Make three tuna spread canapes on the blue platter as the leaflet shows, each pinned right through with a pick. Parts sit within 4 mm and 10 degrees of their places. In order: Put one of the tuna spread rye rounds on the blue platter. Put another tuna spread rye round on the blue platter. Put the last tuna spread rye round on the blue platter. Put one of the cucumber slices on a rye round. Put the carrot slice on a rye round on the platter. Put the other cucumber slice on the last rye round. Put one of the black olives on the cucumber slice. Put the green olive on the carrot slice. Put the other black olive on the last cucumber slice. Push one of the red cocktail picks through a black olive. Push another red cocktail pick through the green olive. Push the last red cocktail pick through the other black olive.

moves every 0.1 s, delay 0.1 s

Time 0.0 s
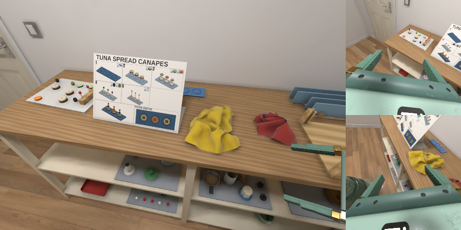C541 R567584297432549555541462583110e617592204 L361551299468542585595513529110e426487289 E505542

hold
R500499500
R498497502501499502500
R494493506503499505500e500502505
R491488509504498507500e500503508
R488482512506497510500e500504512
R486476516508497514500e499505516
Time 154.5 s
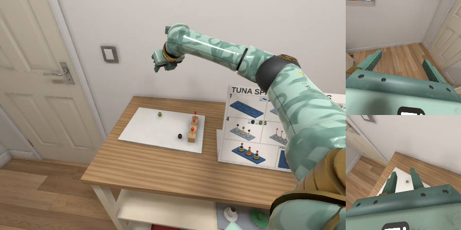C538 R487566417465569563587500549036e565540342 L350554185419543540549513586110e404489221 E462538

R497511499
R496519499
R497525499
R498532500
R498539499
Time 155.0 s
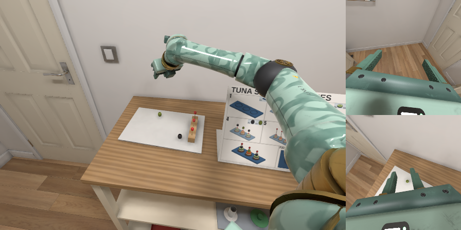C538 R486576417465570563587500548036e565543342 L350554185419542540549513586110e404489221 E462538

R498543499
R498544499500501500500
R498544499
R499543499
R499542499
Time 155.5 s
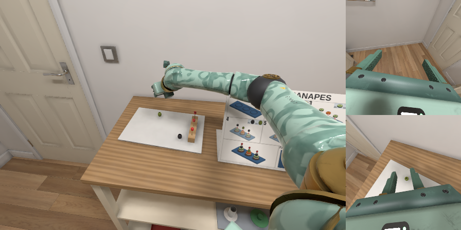C538 R485600417466570563588500547036e563552342 L350554185419543540549513586110e404489221 E462538

R499540499
R499533500
R499526500
R500518499
R500512499
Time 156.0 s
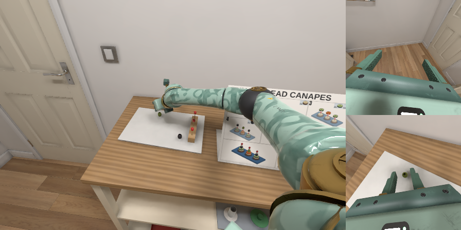C538 R484618417466570563588501547036e559561341 L350554185419543540549513586110e404489221 E462538

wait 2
R500499499
hold
R500500500
R498504504
R496509508
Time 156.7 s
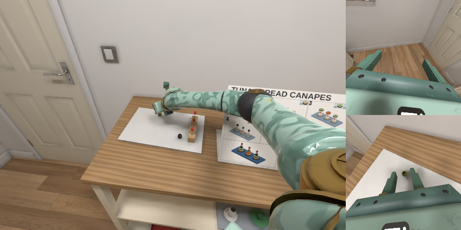C538 R484621417466570563588500547036e558562341 L350554185419542540549513586110e404489221 E462538

R496514507
R498516503
R499514501
R500510500
R500506499
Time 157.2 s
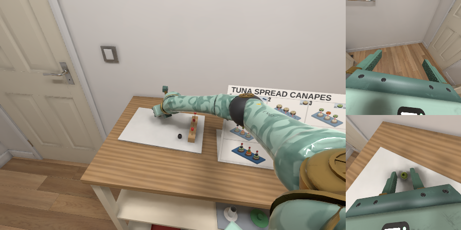C538 R482628420466570563588501547036e552566340 L350554185419543540549513586110e404489221 E462538

R501503500e498498501
hold
hold
R500499499
R500499499500500500479
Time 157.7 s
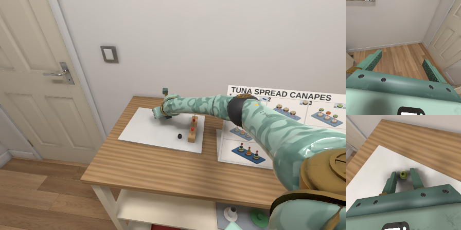C538 R482630420466570563588501547036e551566340 L350554185419542540549513586110e404489221 E462538

hold
hold
hold
R501497500
R501492500500500500496
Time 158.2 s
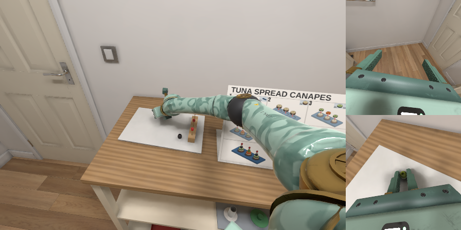C538 R482630420466570563588501547018e551566340 L350554185419542540549513586110e404489221 E462538

R500484500
R500477499
R500469500500501500500
R501462500
R500456500
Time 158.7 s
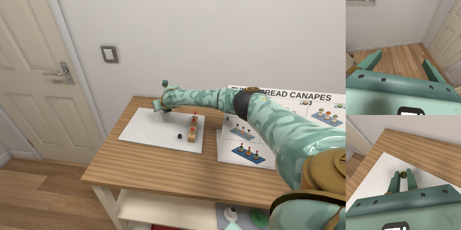C538 R482618420466569564589501546018e555561341 L350554185419542540549513586110e404489221 E462538

R501454500
R501453499
R501453499
R502453499
R502453499
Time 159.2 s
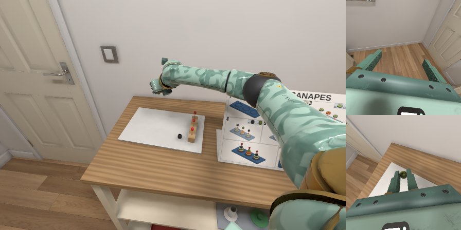C538 R483593420466570563588500547018e560551342 L350554185419542540549513586110e404489221 E462538

R503455499
R504456499
R505461498
R506469497
R506479497e505489499
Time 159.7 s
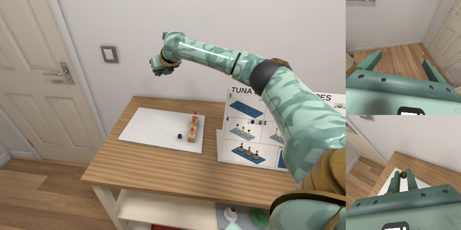C538 R485570419466570563588500547018e562542343 L350554185419542540549513586110e404489221 E462538

R506492497
R505499498
hold
hold
hold
hold
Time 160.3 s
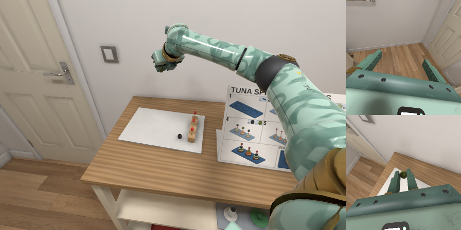C538 R487567418466570563588500547018e564540342 L350554185419543540549513586110e404489221 E462538

hold
B499498500
B496495500
B494492500
B491488500
B488484500
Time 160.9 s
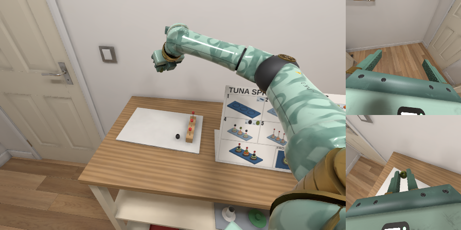C537 R487567418466570563588500547018e564540342 L350554185419543540549513586110e403489221 E462538

B486481500
B484478500
B482475500
B480472500
B478469499
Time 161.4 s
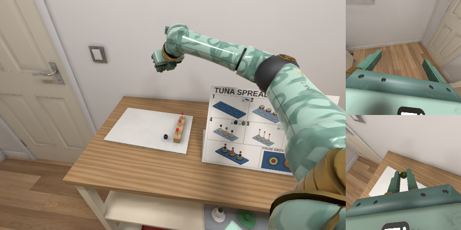C538 R487567418466570563588500547018e565540342 L350554185419543540549513586110e404489221 E462538

B476467499
B474465500
B473463500
B472461500
B471460500
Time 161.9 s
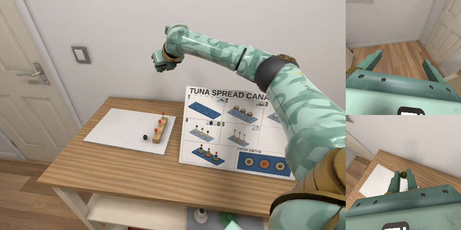C537 R487567418466570563588500547018e564540342 L350554185419543540549513586110e404489221 E462538

B470459499
B470459499
B470459500
B470458500
B470459500
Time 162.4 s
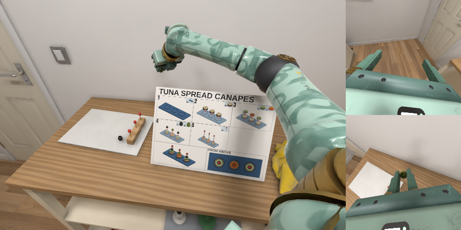C538 R487567418466570563588500547018e564540342 L350554185419542540549513586110e404489221 E462538

B471460500
B471461499
B472462499
B474464500
B475466500
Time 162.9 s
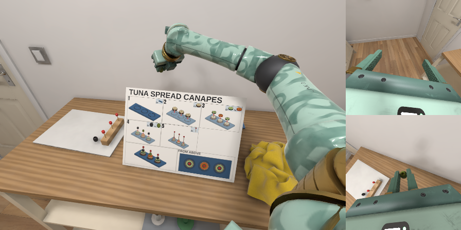C537 R487567418466570563588500547018e562540342 L350554185419542540549513586110e401489221 E462538

B477468500
B479470500
B480473500
B482476499
B485479499
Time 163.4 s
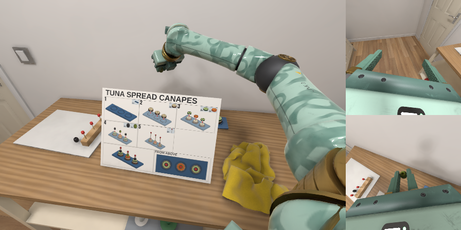C538 R487567418466570563588500547018e562540342 L350554185419542540549513586110e402489220 E462538

B487482500
B490486500
B493490500
B495493500
B497496500
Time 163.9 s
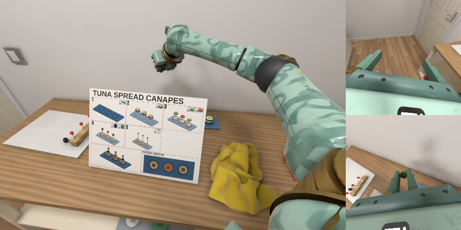C538 R487567418466570563588500547018e564540342 L350554185419542540549513586110e404489221 E462538

hold
hold
hold
hold
hold
R505500504
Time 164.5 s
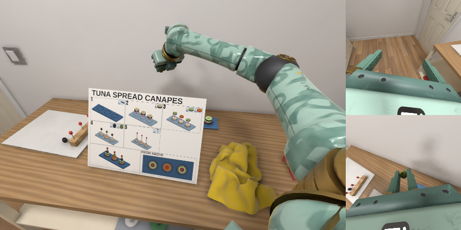C538 R487567418466570563588500547018e564540342 L350554185419542540549513586110e404489221 E462538

R509501509
R517505511
R524511512
R532519508
R537526501
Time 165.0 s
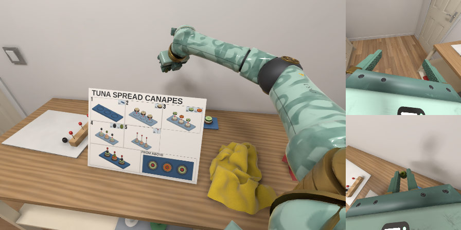C538 R494569422466570563588500547018e567541342 L350554185419543540549513586110e404489221 E462538

R538532494
R536535489
R533537485
R531538482
R529539479499499500500
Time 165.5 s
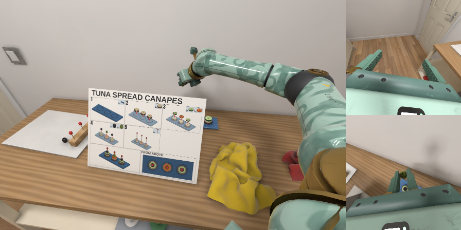C538 R513587419466569564588500547018e584547335 L350554185419542540549513586110e404489221 E462538

R527539478
R524538478
R520536478
R516531480
R512524484
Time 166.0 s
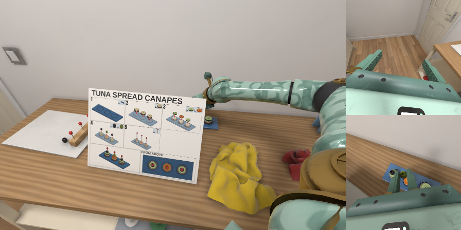C538 R527608408466570563588500547018e597548327 L350554185419542540549513586110e404489221 E462538

R508517488
R505511492
R503505496
R501501499
hold
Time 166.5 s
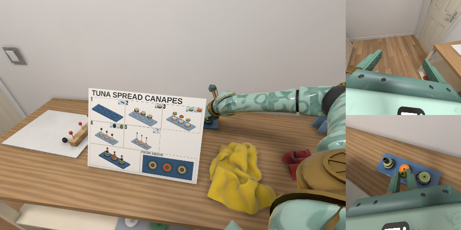C538 R531616402466570563588500547018e600549324 L350554185419542540549513586110e404489221 E462538

R500500500
R500500501
R497501507
R493503513
R492507515
R493510514
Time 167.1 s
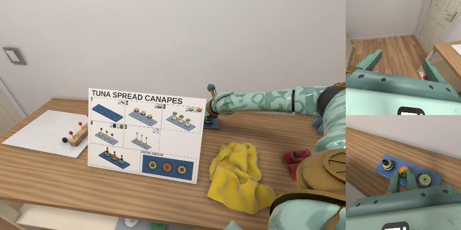C537 R530617405466570563588500547018e597550326 L350554185419542540549513586110e404489221 E462538

R496511508
R499510502
R500507500
R500503500500500500518
hold
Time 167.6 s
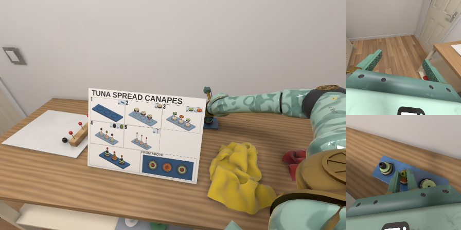C538 R528622409466570563588500547018e593553329 L350554185419542540549513586110e404489221 E462538

hold
hold
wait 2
R500495500
R500490500
R500483499
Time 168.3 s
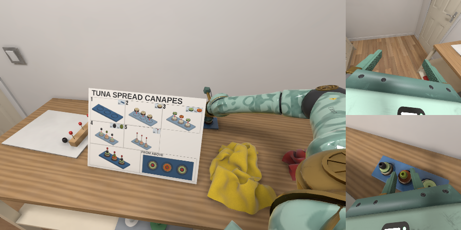C538 R528622409466570563588500547036e593553329 L350554185419542540549513586110e404489221 E462538

R500477499
R501469500
R500462501
R499456502500502500500
R496452502500505500492
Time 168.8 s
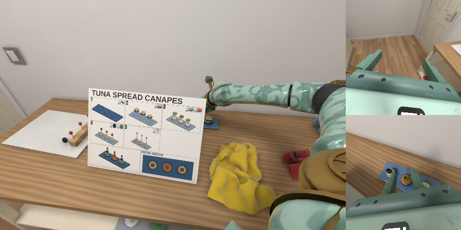C538 R528608409466570563588500547036e597549327 L350554185419542540549513586110e404489221 E462538

R494451504499509500500
R491452506499512500500e488491510
R486455508499515499500
R481457510499517499500
R474463512498517500500
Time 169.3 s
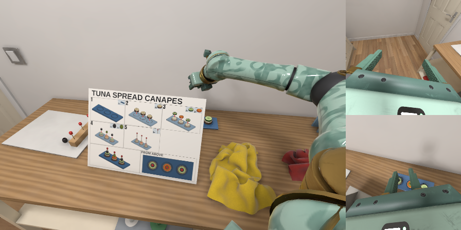C537 R524582412478571567595500531028e592544330 L350554185419542540549513586110e404489221 E462538

R469468515499516500500
R467478516499514499500
R466486515500511499500
R470494513500508500500
R475499510500505500500
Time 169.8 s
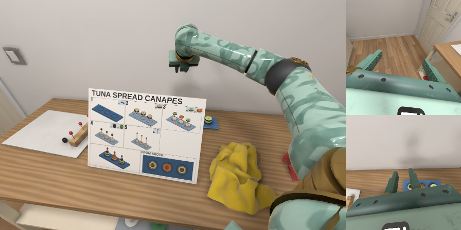C538 R508568419497573568600500505028e568541341 L350554185419542540549513586110e404489221 E462538

R482502507
R488503505
R495502503501500500500
hold
R500500500
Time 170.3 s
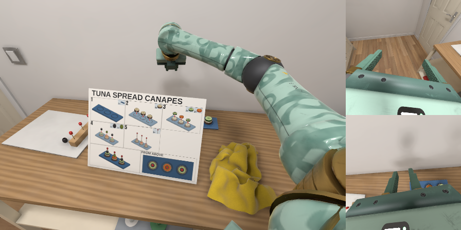C538 R499569423500573568600500501028e557541343 L350554185419543540549513586110e404489221 E462538

hold
hold
B501502500
B504507500
B508512500
B511516500
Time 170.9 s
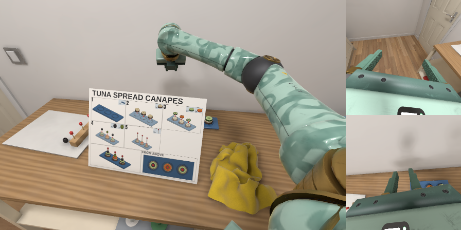C538 R499569423499573568600500501028e556541343 L350554185419542540549513586110e403489220 E462538

B514521500
B516526500
B519530500
B521533501
B523536501
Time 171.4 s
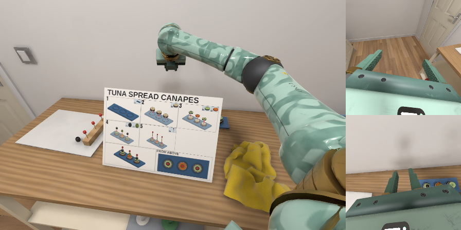C537 R499569423499573568600500501028e556541344 L350554185419542540549513586110e403489221 E462538

B525539500
B527541500
B527542501
B528543501
B528544500
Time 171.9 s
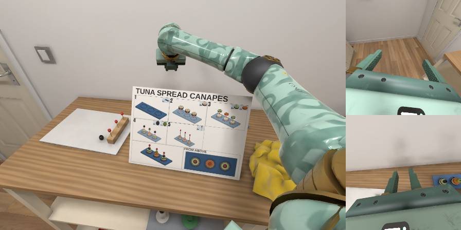C538 R499569423500573568600500501028e557541343 L350554185419543540549513586110e404489220 E462538

B528544500
B528543501
B527542501
B526540500
B524537500
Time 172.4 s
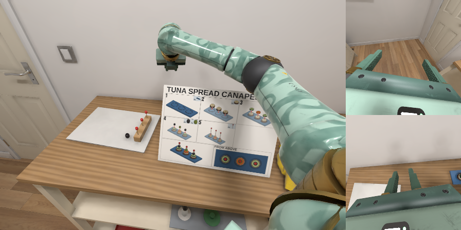C538 R499569423500573568600500501028e557541343 L350554185419543540549513586110e404489221 E462538

B522534500
B520531500
B518528501
B515524501
B512519500
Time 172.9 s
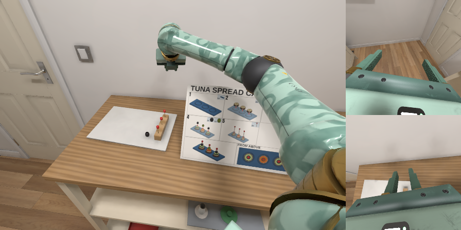C538 R499569423500573568600500501028e557541343 L350554185419543540549513586110e404489221 E462538

B509514500
B506509500
hold
hold
hold
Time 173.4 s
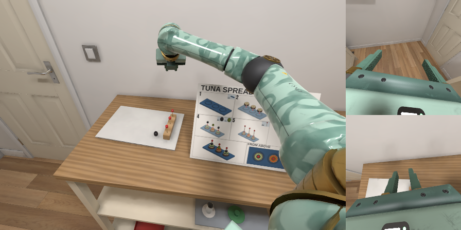C538 R499569423500573568600500501028e557541343 L350555185419543540549513586110e404489221 E462538

R498500494e501504501 Le502504503
R494501488500501500500
R491504481
R489508475500502500500
R488518469500503500500
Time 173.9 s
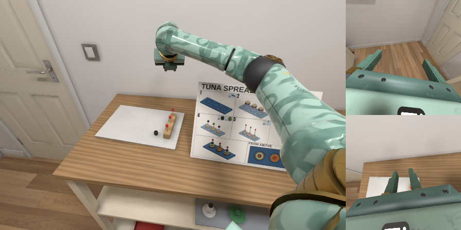C538 R497568418500573569600500500028e558541343 L350553184419543540549513586110e405488221 E462538

R485525466499504500500
R484532466499504500500
R485536467499505500500
R487539468499505500500
R488540470499505500500
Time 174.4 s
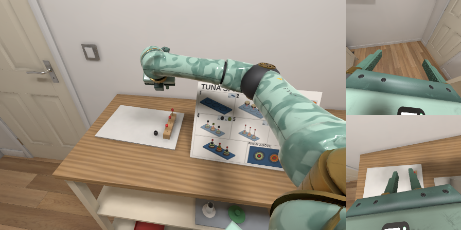C538 R490582401505573568600500492028e556546343 L350553184419543540549513586110e405488221 E462538

R489543472499505500500
R490543475499505500500e485515499
R491542478499505500500
R492540480499504500500
R494535484500502501500
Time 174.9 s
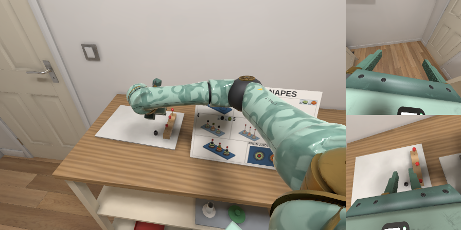C538 R484603387511574567599500484028e548555343 L350553184419543540549513586110e405488221 E462538

R495528489500502501500
R497520492
R499513495
R499506498
hold
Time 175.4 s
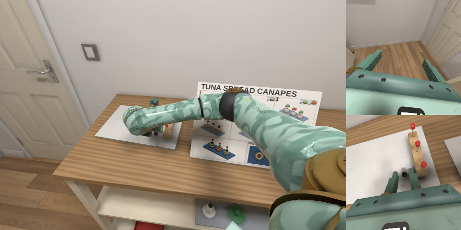C538 R481619381514574566598500479028e544562341 L350553184419543540549513586110e405488221 E462538

hold
hold
R501504503
R502510507
R502515507
R501516503
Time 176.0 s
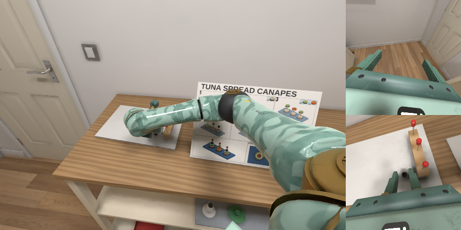C537 R481622382514574565598500479028e544563341 L350553184419542540549513586110e405488221 E462538

R501514501
R501510500
R500505499
R500502499
hold
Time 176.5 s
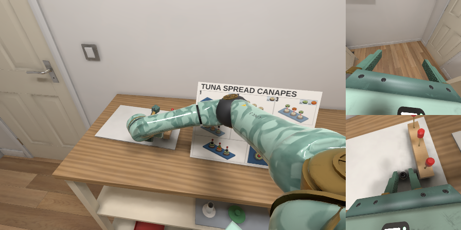C538 R482628383514574565598500479028e543566340 L350553184419543540549513586110e405488221 E462538

R500500500
R500500500500500500487
hold
hold
hold
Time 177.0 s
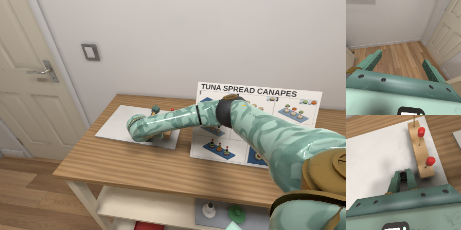C538 R482629383514574565598500479018e543566340 L350553184419542540549513586110e405488221 E462538

R500498500
R500493500500500500497
R501487500
R502480502
R503473506
R507467513
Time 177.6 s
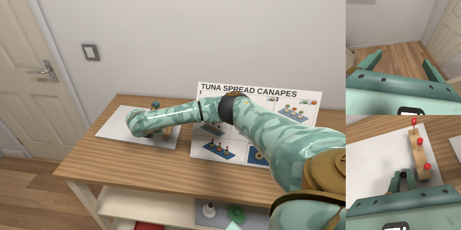C538 R482622384514574566598500479018e544564341 L350553184419542540549513586110e405488221 E462538

R510463521
R514464528500499499500
R515465531500497499500
R516466533500497500500e514481503
R516467534500497500500
